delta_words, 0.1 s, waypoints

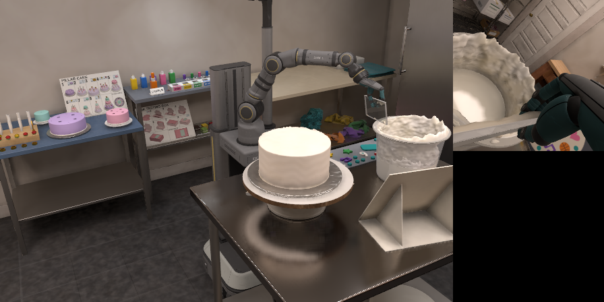R 584 590 1672, 12 98 -13, 73 -17 -66, 0, tips 4 28 104, 17 34 98, 4 48 106. Base. Camera 895, -2 42 91, 100 4 0

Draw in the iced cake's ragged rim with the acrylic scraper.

R left 10 up 10 near 10 tipaway 0 close 1t507513497i499490492m500497499 B500501500
